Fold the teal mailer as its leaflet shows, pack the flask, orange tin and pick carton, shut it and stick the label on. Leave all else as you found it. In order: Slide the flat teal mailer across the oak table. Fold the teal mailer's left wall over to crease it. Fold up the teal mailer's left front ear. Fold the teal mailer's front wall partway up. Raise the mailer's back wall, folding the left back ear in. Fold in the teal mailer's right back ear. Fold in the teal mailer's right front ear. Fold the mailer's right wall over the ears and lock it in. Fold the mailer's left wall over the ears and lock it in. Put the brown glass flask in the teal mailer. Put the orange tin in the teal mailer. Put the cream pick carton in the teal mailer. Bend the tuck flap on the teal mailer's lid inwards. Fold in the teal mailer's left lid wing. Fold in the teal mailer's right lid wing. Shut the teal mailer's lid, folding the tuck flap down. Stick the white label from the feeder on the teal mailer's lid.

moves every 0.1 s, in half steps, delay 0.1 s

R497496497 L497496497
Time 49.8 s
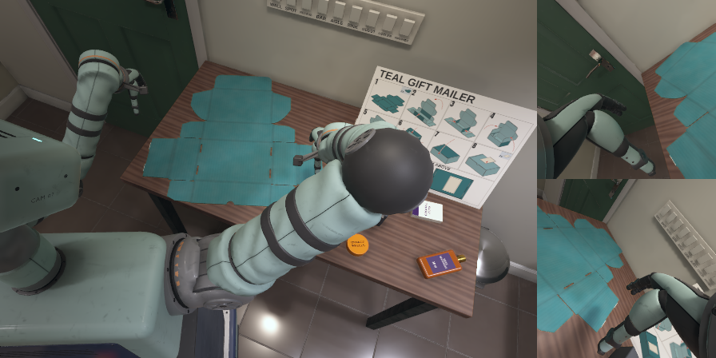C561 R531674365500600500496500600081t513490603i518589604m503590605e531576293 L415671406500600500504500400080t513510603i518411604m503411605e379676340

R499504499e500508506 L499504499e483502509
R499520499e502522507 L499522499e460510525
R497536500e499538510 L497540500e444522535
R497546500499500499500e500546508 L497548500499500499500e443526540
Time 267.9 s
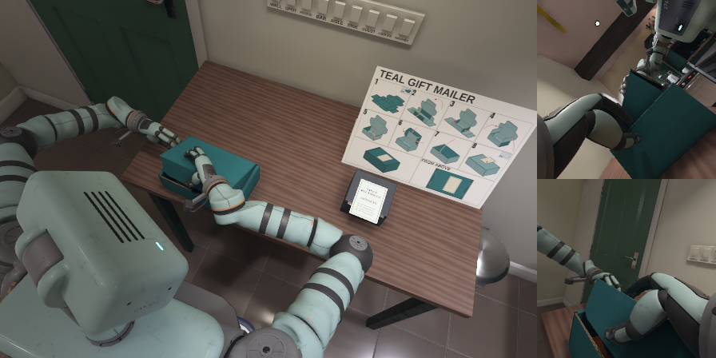C561 R449692363435569533499457590060t512503605i517574605m504577605e546676301 L434703388569565470441576529014t513474605i518448605m503447605e357659357

R496520499486496506500t500504500i500499500m500498500 Li500502500
R497512497489496506500t501509500i500496500m500498500 Lm501522490
R499506499t501508500
Rm499498500e502490504
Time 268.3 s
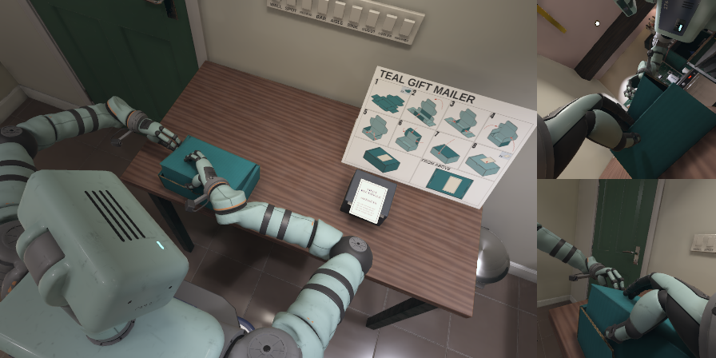C561 R448695363432568527500462593056t512505605i517572605m504577605e546677301 L434703388569565470441576529014t513474605i518448606m504447605e357659357

hold
hold
R488504483496498499500
R481508468t500505500
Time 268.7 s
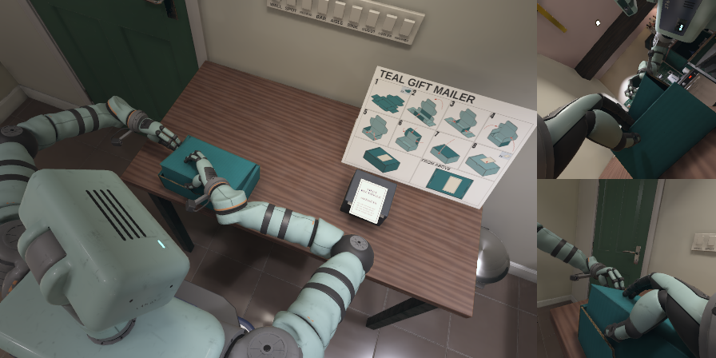C561 R448695361432569526499463593053t513508605i517570605m504578605e546676301 L434703388569565469441576528014t513474605i518448605m505447605e357659357

R479516467496498502500t500501500i500501500m500497500
R484522471494498503500t500494500i500504500m500495500
R490524482492498503500 Li499502499m499522489
R494524489492498503500m499494500
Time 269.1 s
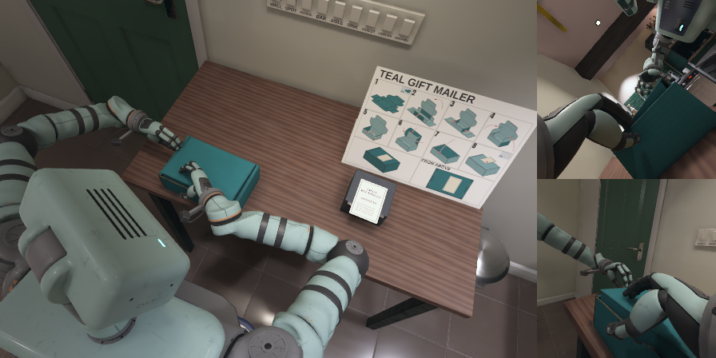C561 R445699356431568524499466594055t513507605i517573606m504578605e545681300 L434703388569565469441576528014t513474605i518448606m505447605e357659357

R496524493492500503500m499494500
R497522497492500503500
R497514500494500503500
R499508501t500501500i500498500 L498516496t500497500i501500500m501512495
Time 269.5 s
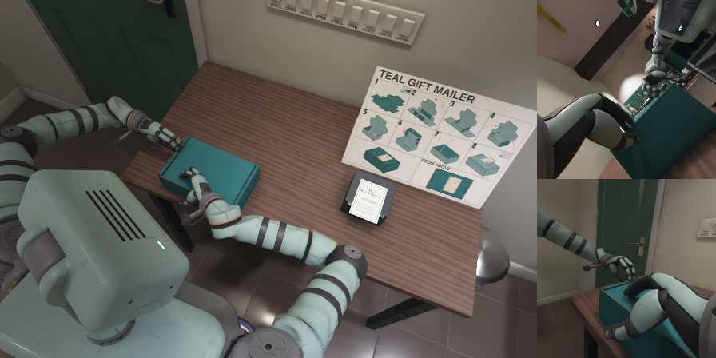C561 R444703354429567521499470595059t513504605i517574605m505577604e545684298 L434703388569566469441575529013t513474605i517448605m503448605e357659357

R503482497t500507500i500492500m498490501e509476508 L500496497t500494500i501499500m500503499
R514456494497502497500t500510500i500489500m498488501 L501472496500500508500m500501500
R535446495500506494500t500510500i500489500m499488500 L506454494505500513500t500495500m499500500
R559454496504510490500t500510500i500495500m500495500 L511450491509500517500t500495500i500499500m500498501
